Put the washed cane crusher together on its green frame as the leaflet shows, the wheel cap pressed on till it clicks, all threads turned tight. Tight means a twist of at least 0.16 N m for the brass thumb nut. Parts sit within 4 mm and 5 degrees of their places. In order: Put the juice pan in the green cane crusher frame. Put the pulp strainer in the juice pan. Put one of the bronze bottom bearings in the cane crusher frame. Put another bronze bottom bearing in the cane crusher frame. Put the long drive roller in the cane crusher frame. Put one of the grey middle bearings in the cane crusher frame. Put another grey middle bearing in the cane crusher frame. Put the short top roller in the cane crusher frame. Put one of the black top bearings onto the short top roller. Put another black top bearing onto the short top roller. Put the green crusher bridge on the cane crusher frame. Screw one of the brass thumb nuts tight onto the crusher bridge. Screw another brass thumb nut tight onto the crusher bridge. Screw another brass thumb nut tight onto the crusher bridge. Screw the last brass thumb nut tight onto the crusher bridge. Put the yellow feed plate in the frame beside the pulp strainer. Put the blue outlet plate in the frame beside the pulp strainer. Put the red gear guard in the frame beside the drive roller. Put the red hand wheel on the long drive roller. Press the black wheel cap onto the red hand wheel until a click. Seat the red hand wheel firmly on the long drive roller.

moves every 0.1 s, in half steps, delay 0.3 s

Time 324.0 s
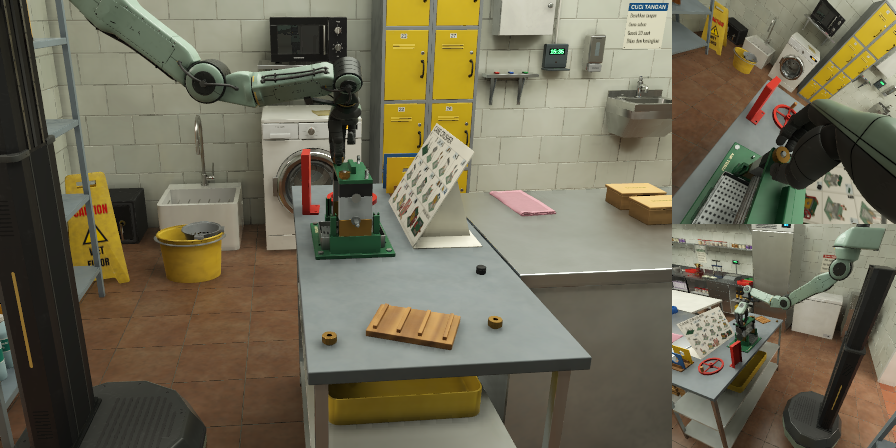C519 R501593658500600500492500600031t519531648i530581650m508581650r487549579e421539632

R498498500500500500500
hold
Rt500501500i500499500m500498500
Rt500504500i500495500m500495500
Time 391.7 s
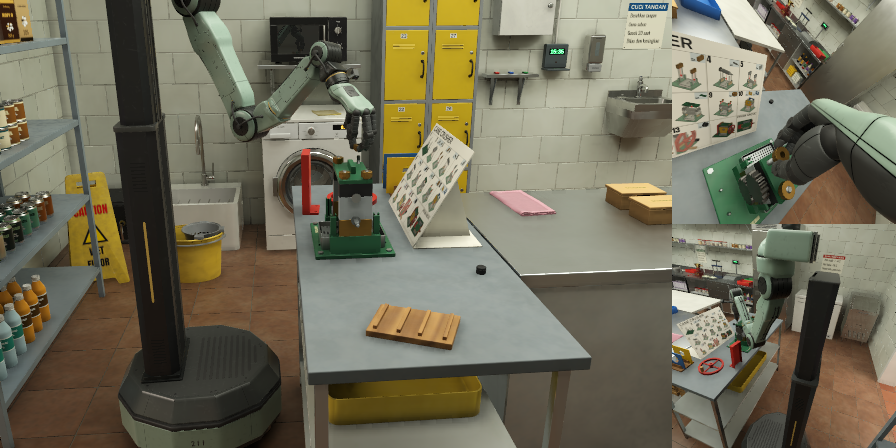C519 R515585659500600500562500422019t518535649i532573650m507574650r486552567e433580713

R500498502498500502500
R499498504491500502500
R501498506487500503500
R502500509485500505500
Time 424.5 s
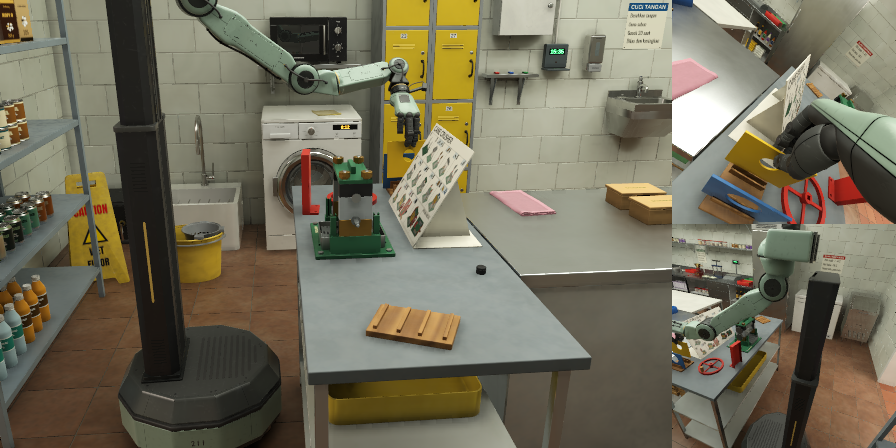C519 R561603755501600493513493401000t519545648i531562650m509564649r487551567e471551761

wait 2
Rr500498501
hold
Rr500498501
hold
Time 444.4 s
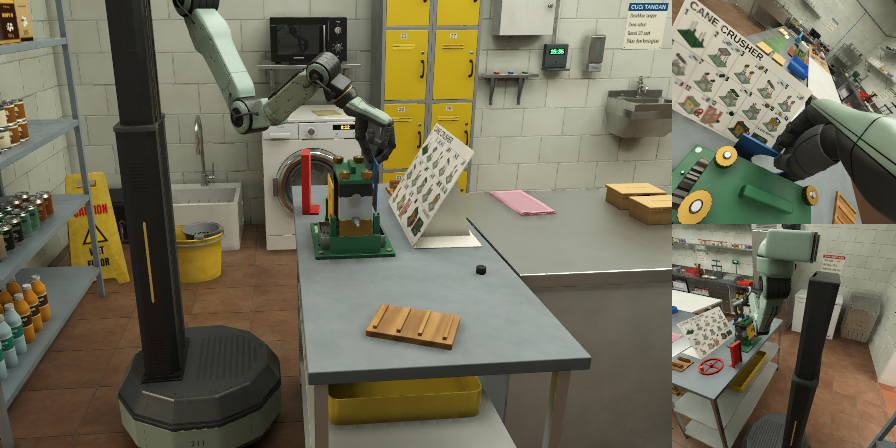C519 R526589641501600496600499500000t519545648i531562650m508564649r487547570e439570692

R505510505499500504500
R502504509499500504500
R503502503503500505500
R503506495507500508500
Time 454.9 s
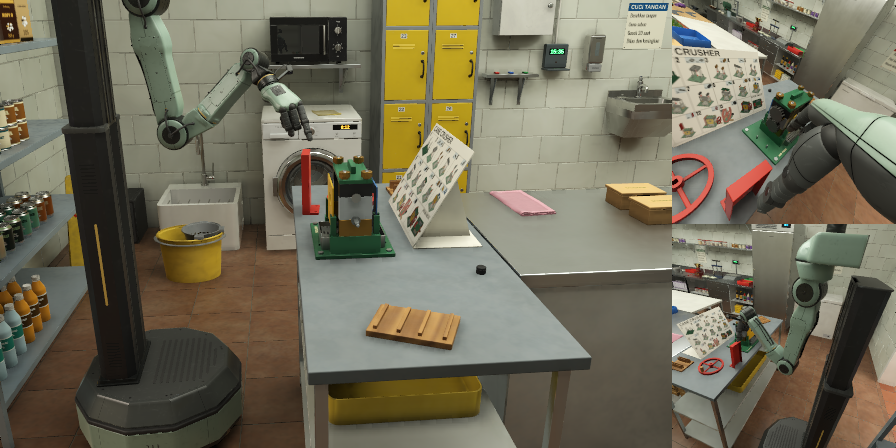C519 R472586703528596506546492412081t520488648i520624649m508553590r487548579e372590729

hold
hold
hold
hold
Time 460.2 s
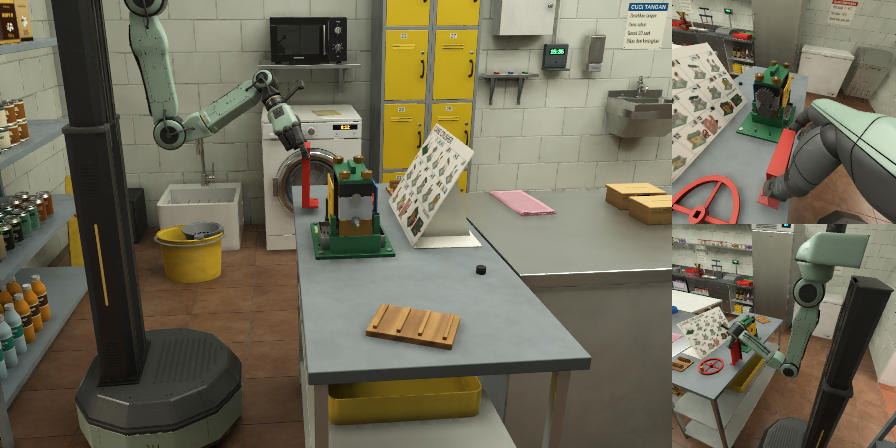C519 R476600712548588503507500400053t519506649i519603650m508554576r486550569e366590730

R506496481500464498500
R508496481500464498500
R508496481500464498500
R509496479500464500500
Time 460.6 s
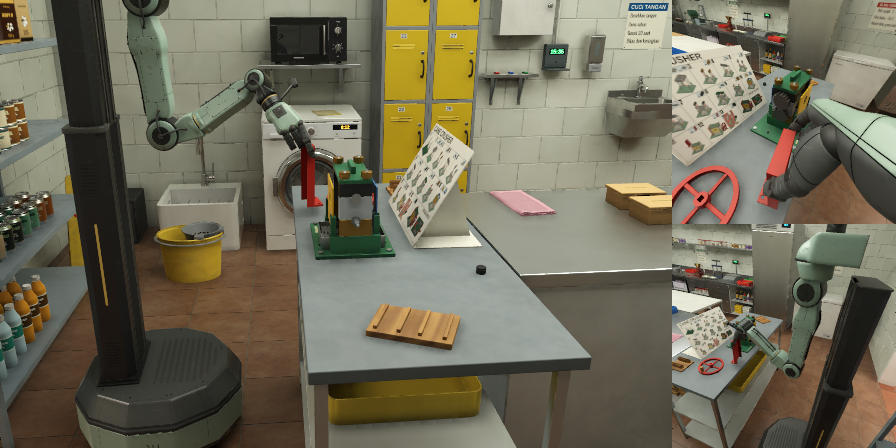C519 R478599708545588515531500405054t519506649i519603650m508554576r486552568e362590729

R509496479500466500500
R509496479500466498500
R509498479498470498500
R508500481498474498500
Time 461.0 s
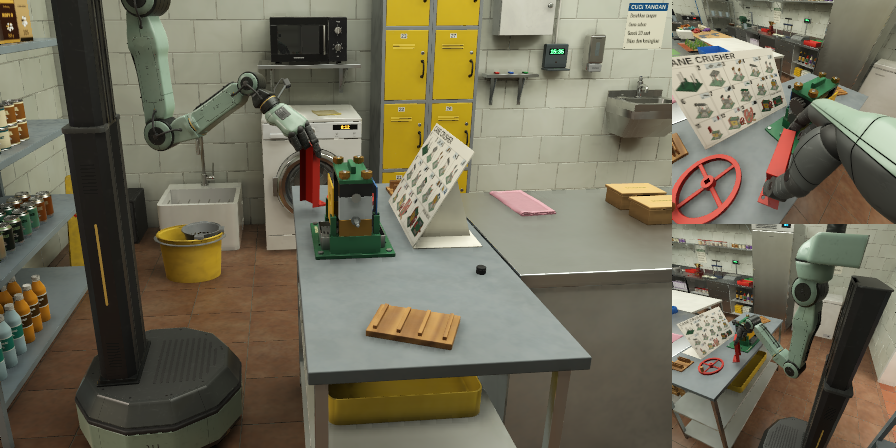C519 R480599704538588529559501419054t519506649i519603650m508554576r486552568e363590728

R507508485500482498500
R505516487500490500500
R501520494
R500514498
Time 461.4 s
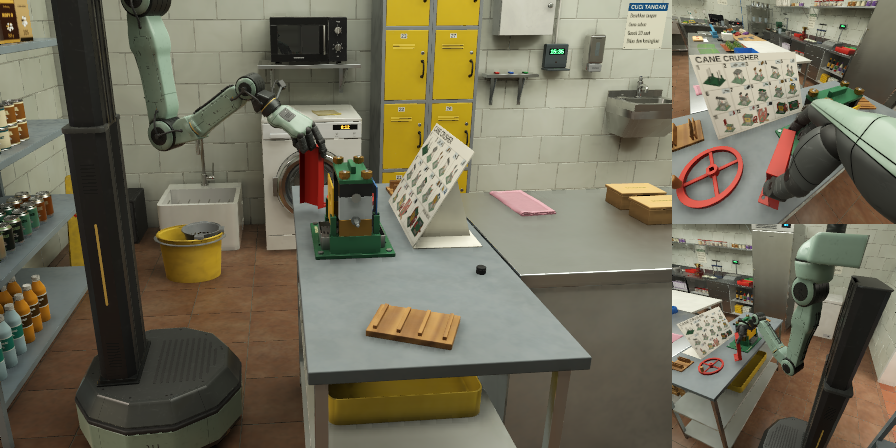C519 R481599701532588535574500433054t519506649i519603650m508554576r486552568e366590726

R500508500
hold
R498498500
hold
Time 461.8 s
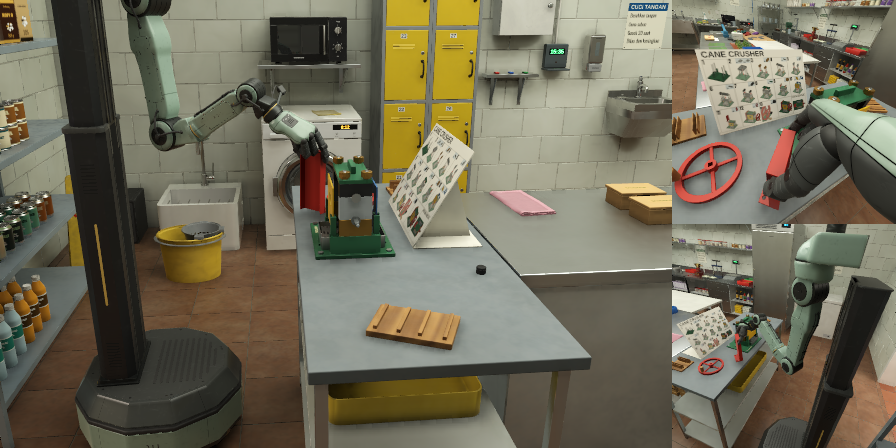C519 R482603699530588537577500436054t519506649i519603650m508554576r486552568e367590726

hold
hold
R498504500502502498500
R498512500
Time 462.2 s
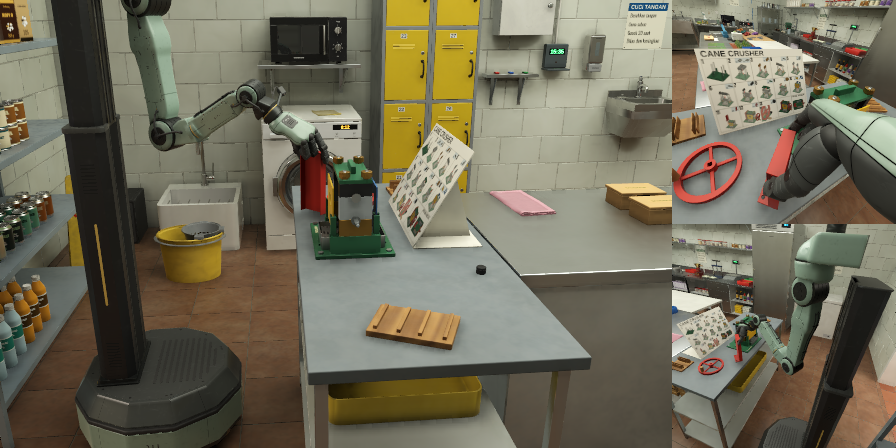C519 R482603699531588537577500436054t519506649i519603650m508554576r486552568e367590726

R498514502
R500510500502502500500
R500510500
R500506500
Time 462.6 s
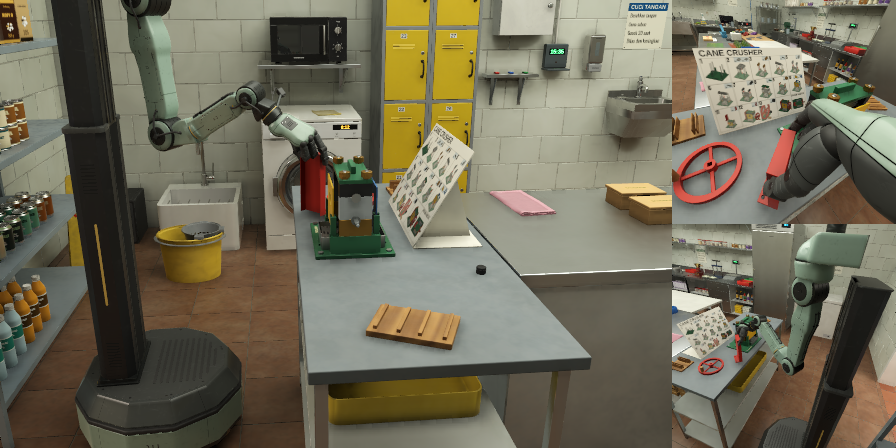C519 R482605699531587537576500436054t519506649i519603650m508554576r486552568e365590726

hold
R498500500
hold
hold
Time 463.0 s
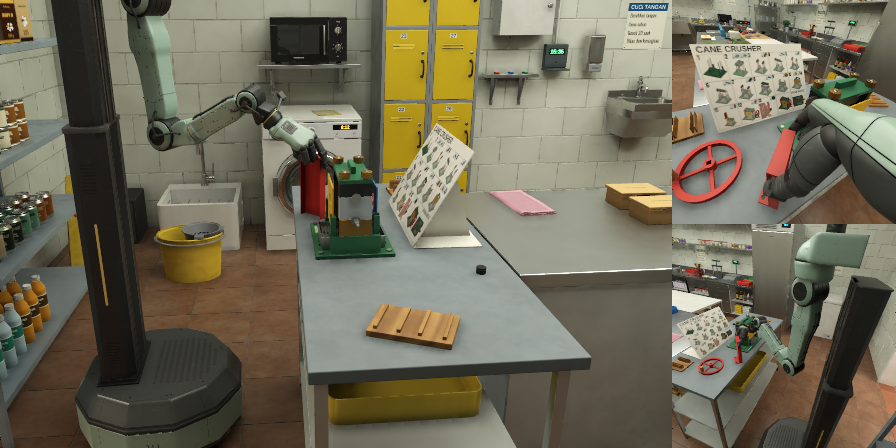C519 R482607699531587538576501435054t519506649i519603650m508554576r486552568e365590726

Rt501518500i502481499
R502498500t500506500i500494500
R500496500t500499500i500501500
R500494500
Ri500501500
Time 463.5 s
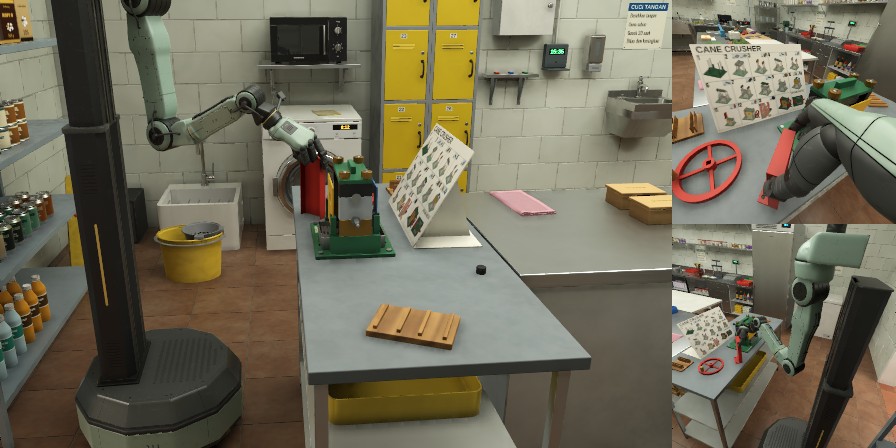C519 R482607699531587538576501435054t519505649i519603650m508554576r486552568e365590727

R500494500t501500500
R500486500t500498500i500503500
R500474500t501493500i501508500m500499504r500498503
R500452500t501489500i501511500m500498508r500497507
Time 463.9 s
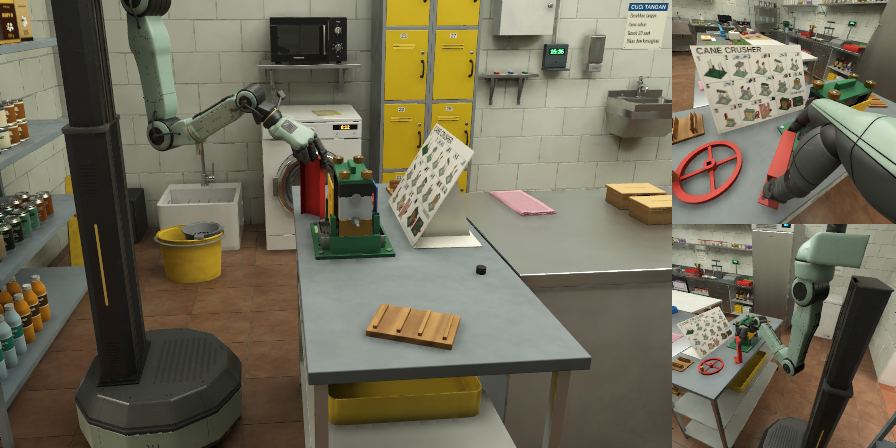C519 R482606699532587538576501435057t519503649i519605650m508554576r486552568e365590726

R500436500498498502500t500489499i500511500m500498509r500497508
R502448502490498510500t500491499i500509500m500499508r500499507
R503468503480500518500i500507499m500500506r500499505
R505482505473500521500t500498500
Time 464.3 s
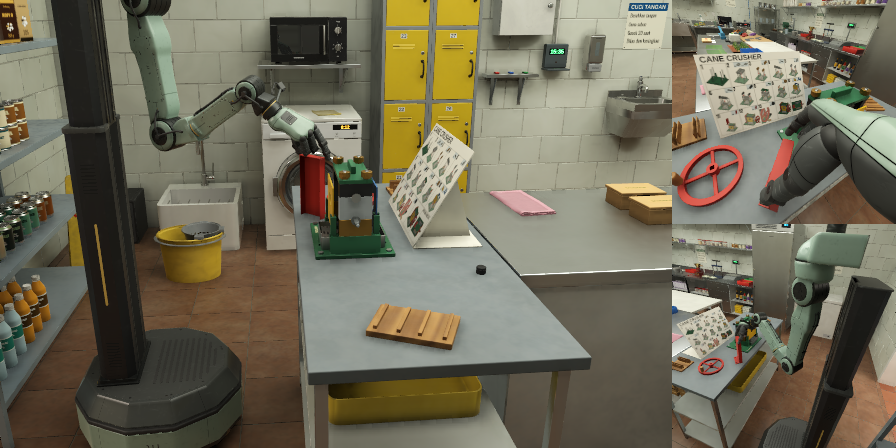C519 R482598699532587537576500435071t520494649i520615650m508553582r487549573e367590725

R505490507472498525500t500501500
R503492507472498525500r500500501
R503492505470500524500
R503494505470500524500
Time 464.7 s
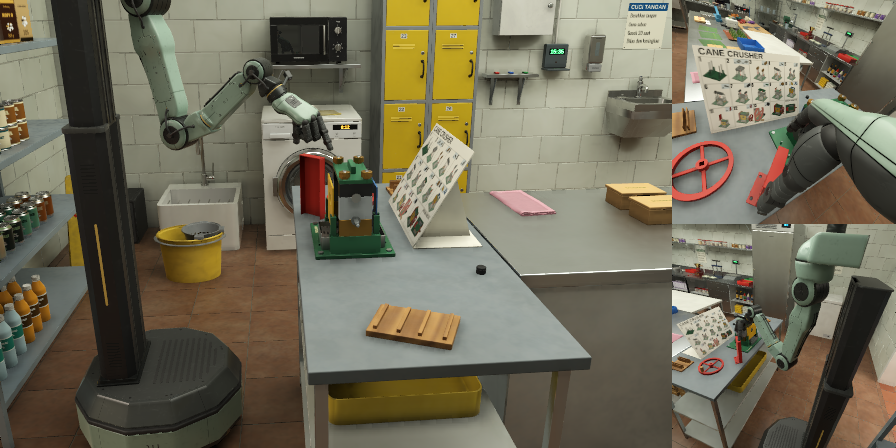C519 R482592699520595523576500435082t519487647i519623649m508552589r487548579e376589723

R505496505472498525500
R505496505472498525500
R505496505470500524500
R503498505470500524500
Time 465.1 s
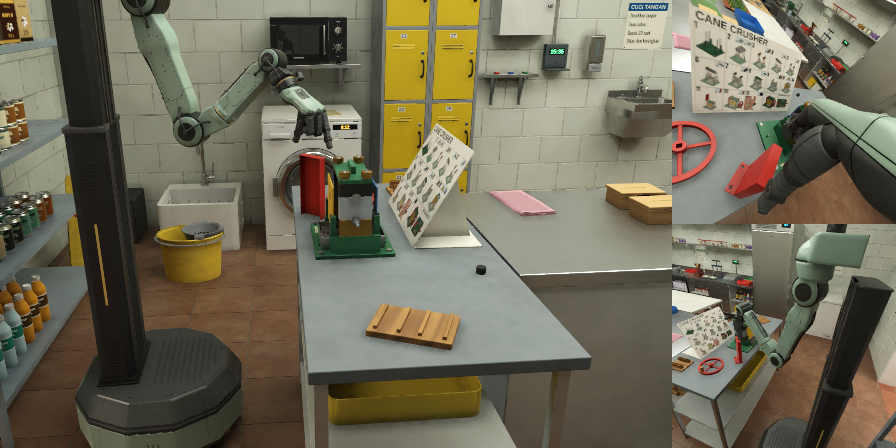C519 R481591699499600499576500435081t519488648i520624649m508552589r487548580e388586725

R503498505470498524500
R503496505472498525500
R503498505472500525500
R503498505475500521500
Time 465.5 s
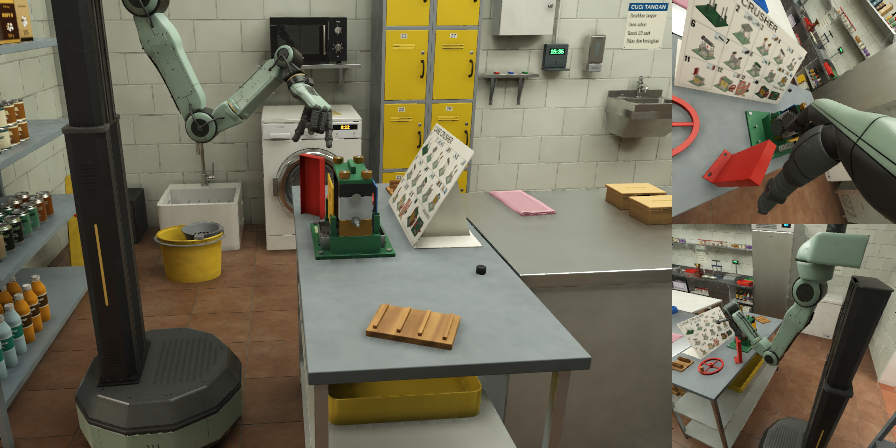C519 R481590699484597480577500436081t519488648i520624649m508552589r487548580e394584728

R501502504480500518500
R500510502485498511500
R500520500492498507500
R498522498497500503500
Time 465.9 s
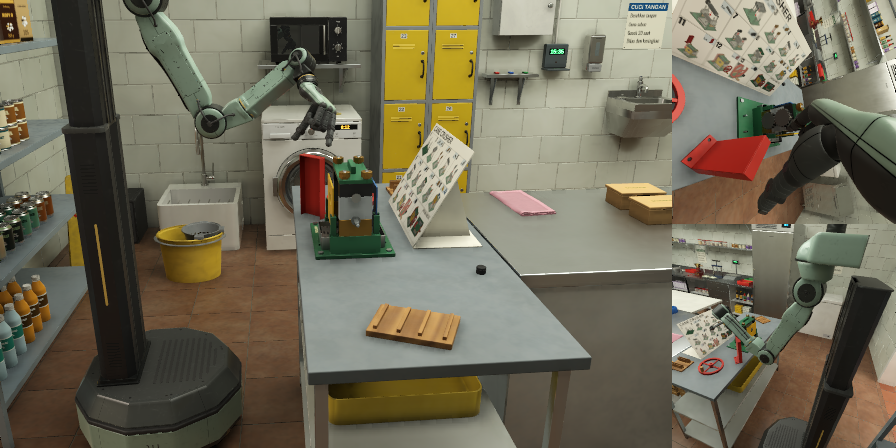C519 R481589699466585460577500436081t519488648i520624649m508552589r487548580e401581733

R500518500
R500510500
hold
hold
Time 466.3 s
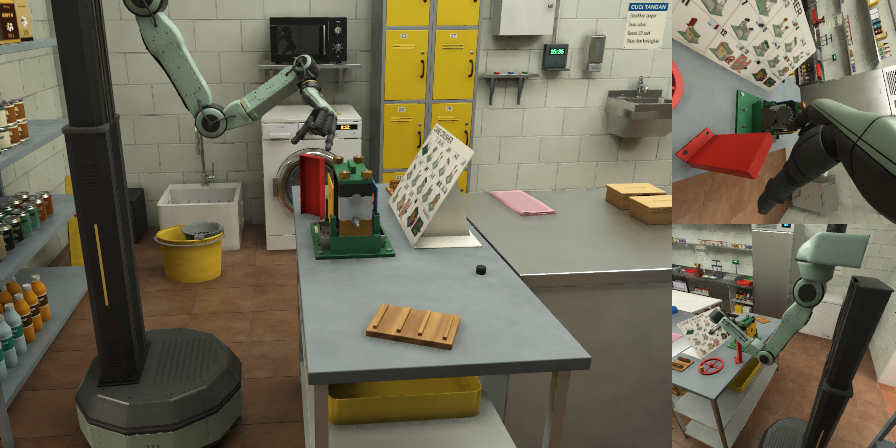C519 R481593699464583457577500436081t519488648i520624649m508552589r487548580e400582733

R503522505t500502501i500498501
R507546508498502500500t500505501i500495501
R505556507i500496501
R501554504t500504500i500495500
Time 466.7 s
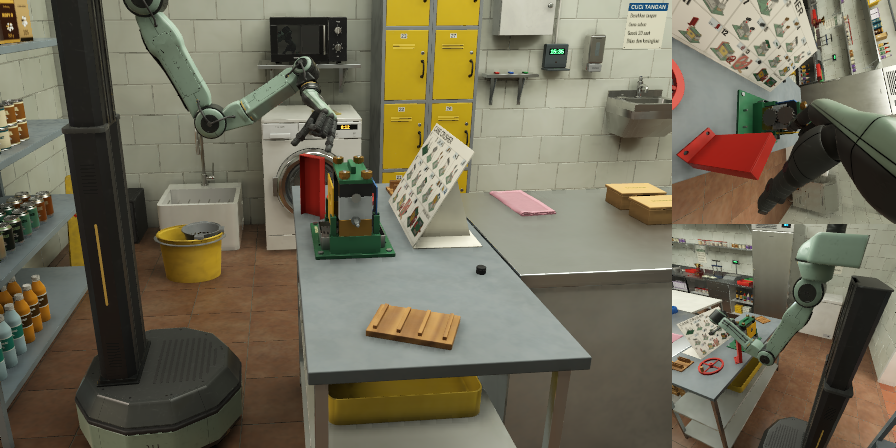C519 R481594699464583457577500436080t519488648i520624649m508552589r487548580e400582733

R500540502t500504500i500495500
R500522500500500498500t500505500i500495500
Rt500504500i500495500
R500502500t500504500i500495500
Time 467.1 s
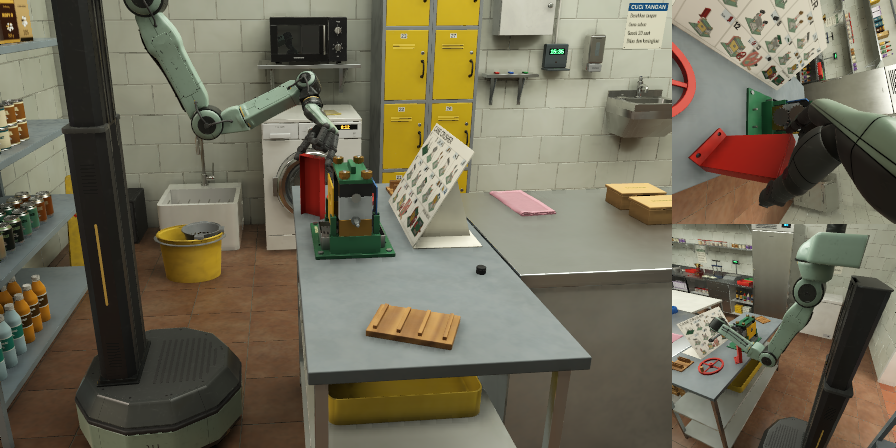C519 R482606700463582456576500435071t519495649i520616650m508552589r487548580e397583734

Rt500504500i500495500
Rt500504500i500495500
Rt500504500i500495500
Rt500504500i500495500
Rt500504500i500499500
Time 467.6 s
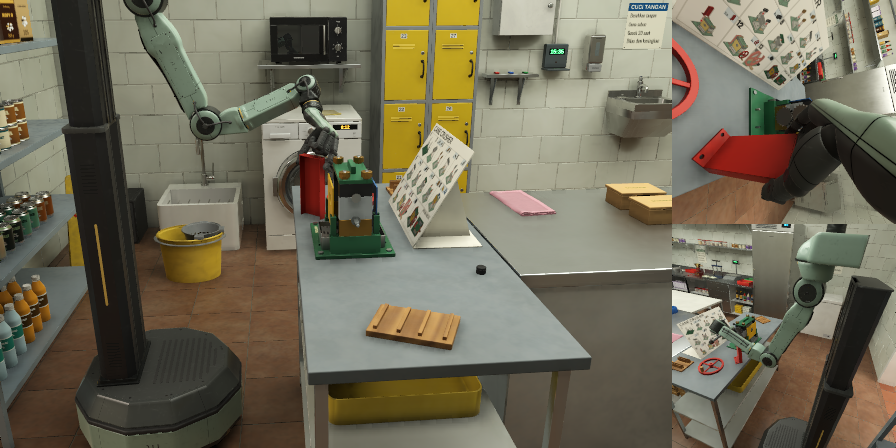C519 R482607700464582456576499435057t520503649i520607650m508552589r487548580e396583733

Rt499500500i500499500
Rt500508500i500490500m500500499r500500498
Rt501517500i501481500m500500496r500500496
Rt501524499i502475499
Rm500500496r500500496
Rt501525499i502476498m500500496r500500497
Rm500500496r500500497
Rm500500496r500501497
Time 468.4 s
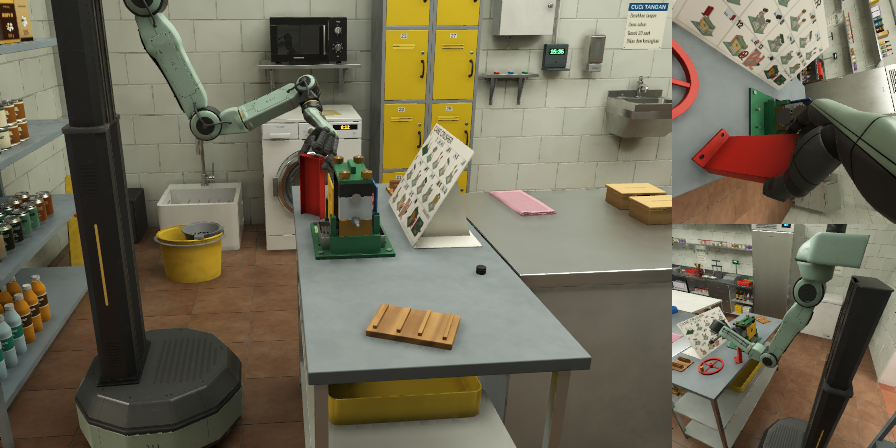C519 R482607700464582456576499435053t520506649i519603650m508552586r487548576e396583733

hold
Rm500500496r500501497
R500498500
R500486500m500501497r500501497
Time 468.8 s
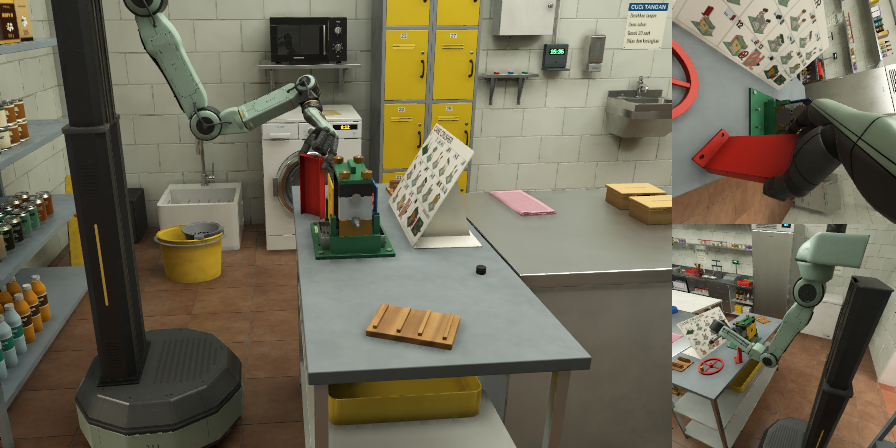C519 R482607700464582456576499435052t519506649i519603650m508552581r487549572e396583733

R500470498
R508458491500494500500
R517454485500488500500m500501499r500502499
R526466475500478500500
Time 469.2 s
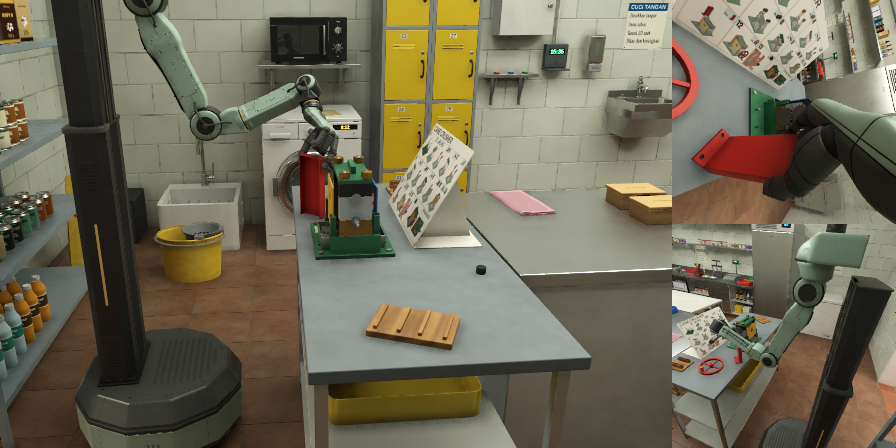C519 R482606700464582457576499435053t520506649i520603650m508553577r487550569e396583733

R532482466500470500500
R532492466500466500500
R529492467500466498500
R527492471500466498500
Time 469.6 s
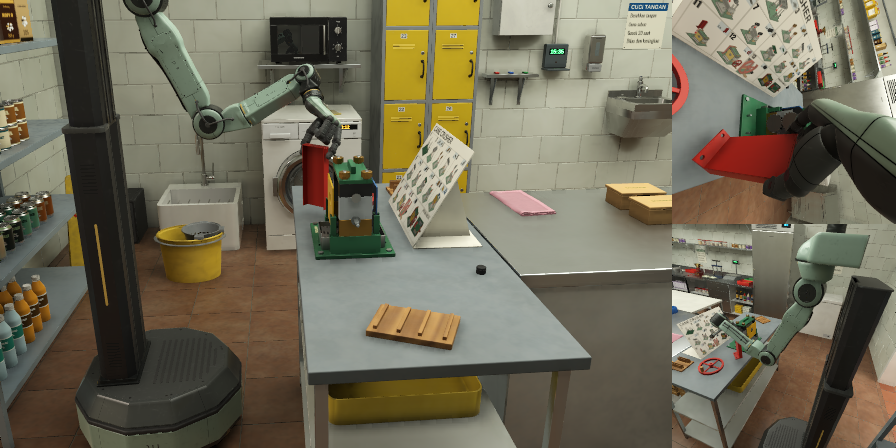C519 R486598697468582453582499443053t520506649i519603650m508554575r487552567e398582732

R527494471500466500500
R527494471498466500500
R527494469500466498500
R529494467500466498500
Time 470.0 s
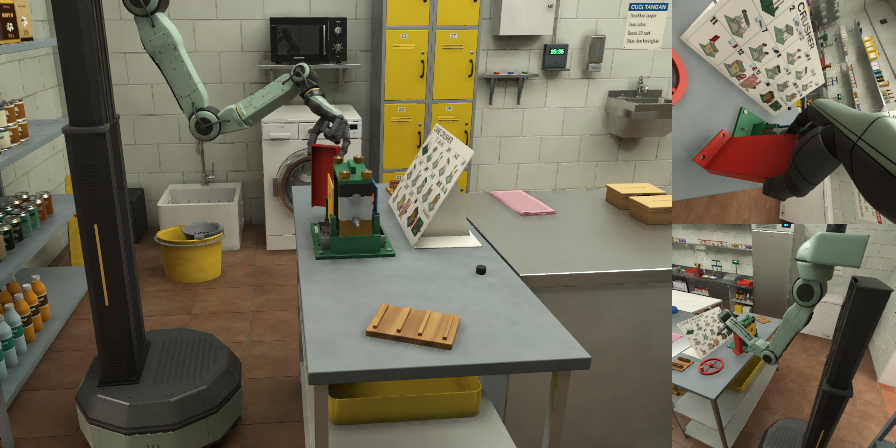C519 R493597689481583447594500466053t520506649i520603650m508554575r487552567e397583729

R530494464500466498500
R526498463500470498500
R523502462500476498500
R518506465500486500500
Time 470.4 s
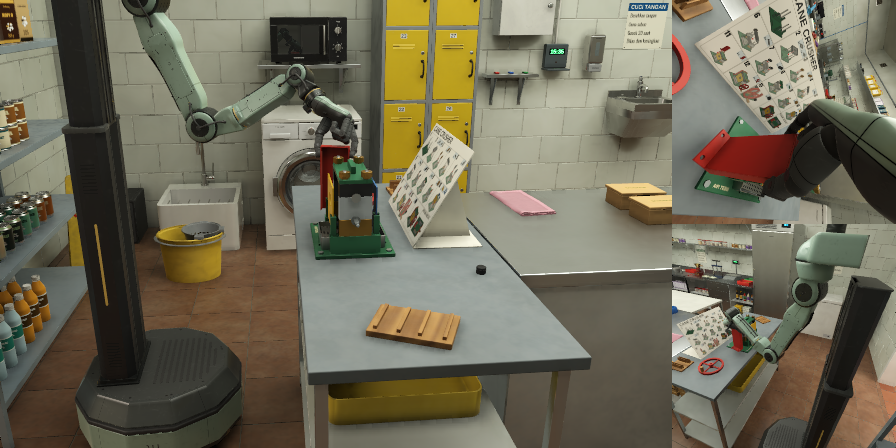C519 R501596681496582443600500494053t520506649i520603650m508554575r487552567e396583723

R513508468500494500500
R509510477
R503506486
R499502494
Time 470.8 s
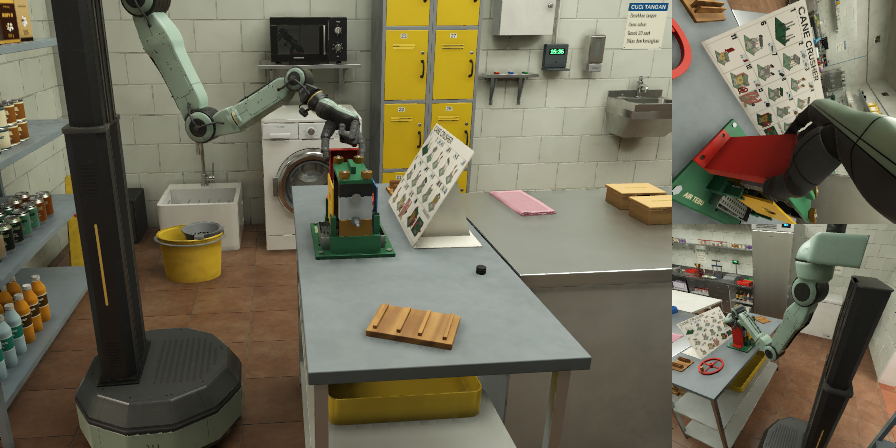C519 R506596674505582443600500508053t520506649i520603650m508554575r487552567e397582719

hold
hold
R500496502
R500498500
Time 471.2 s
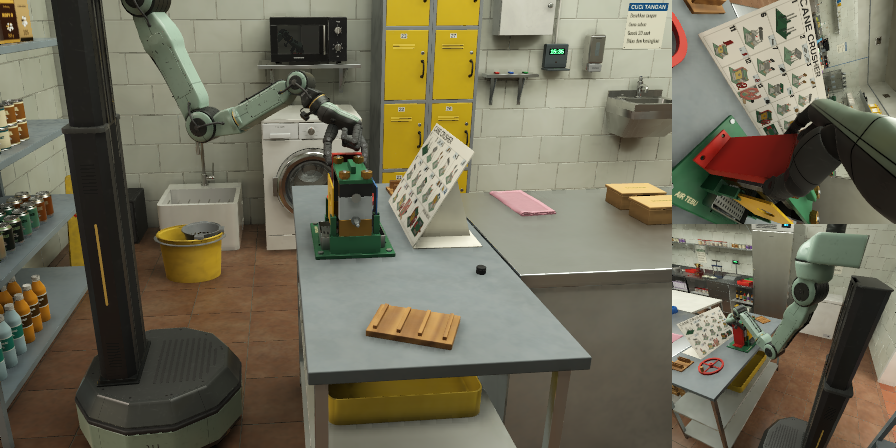C519 R507598670505582443600500509053t520506649i520603650m508554575r487552567e398582718

R500498490502498498500
R502500482504496499500t499525498
R501500484
R500500492502498500500
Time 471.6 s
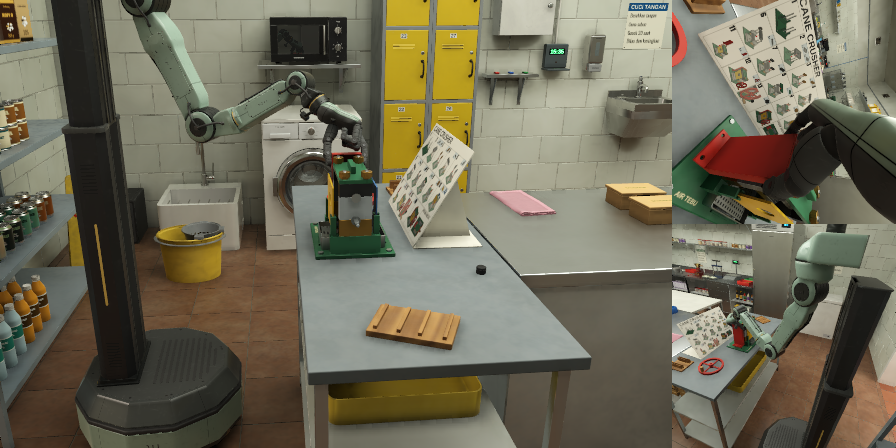C519 R507598670505582443600500509053t520506649i520603650m508554575r487552567e398582718

hold
hold
hold
hold
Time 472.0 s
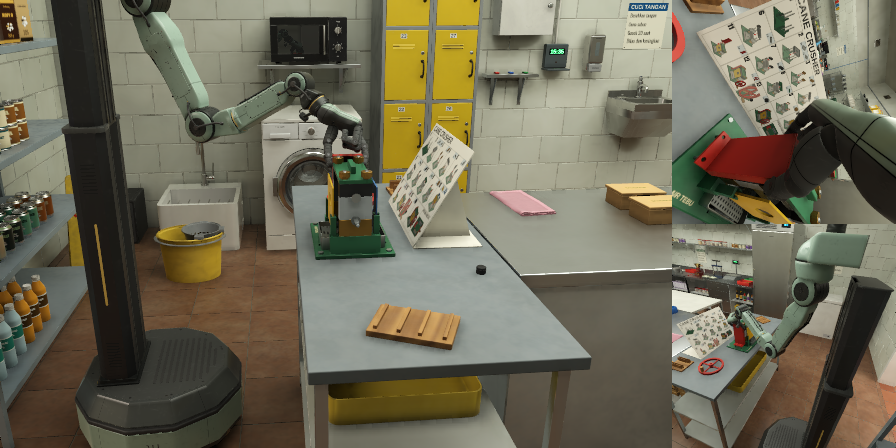C519 R507599667507584445599499512053t519506649i520603650m508554575r487552567e398581716

hold
hold
R500500500
R500504500
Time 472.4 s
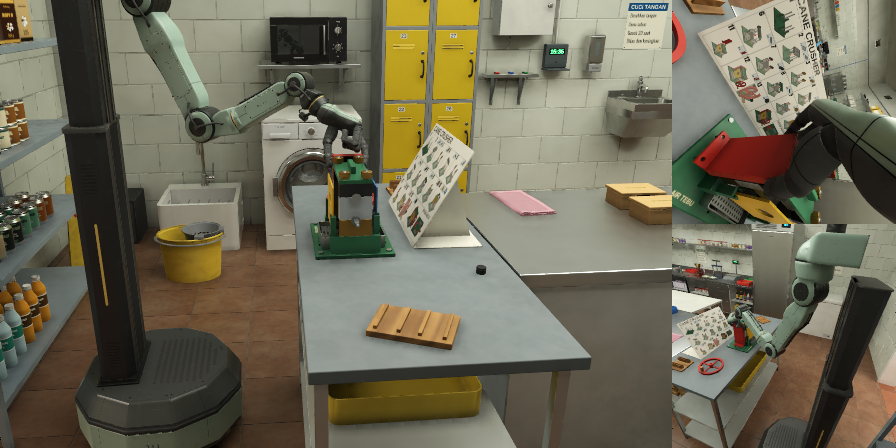C519 R507599667507583445599499512053t519506649i520603650m508554575r487552567e398581716

R500508502
R498510502t501524499
R500510500
R500508500
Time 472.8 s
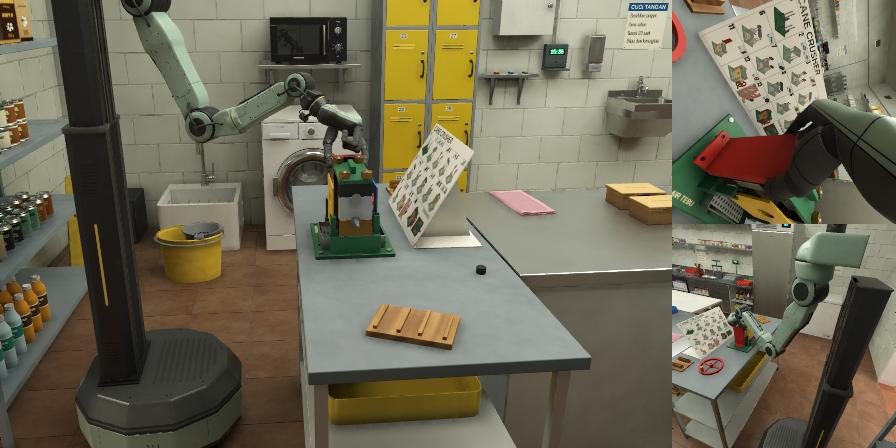C519 R507599667507583445599499512053t519506649i520603650m508554575r487552567e398581716

hold
hold
hold
R500502502
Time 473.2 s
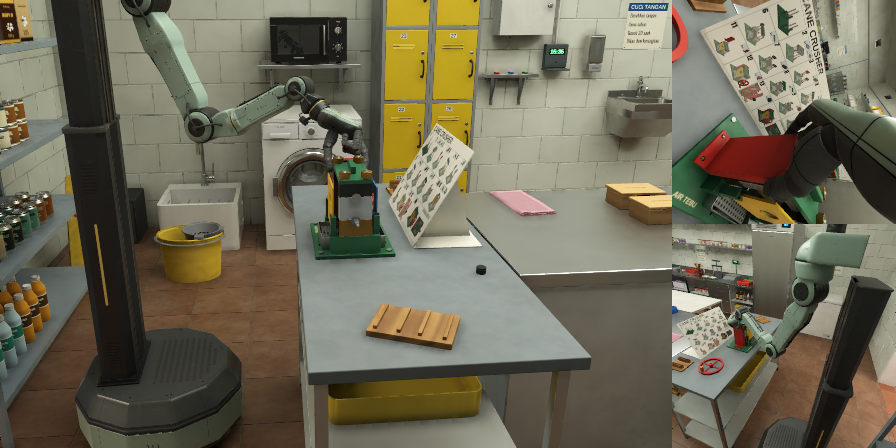C519 R507602667507583445599499512053t519506649i520603650m508554575r487552567e397582716

R500506502
R498506500
R498504500
R500504500
hold
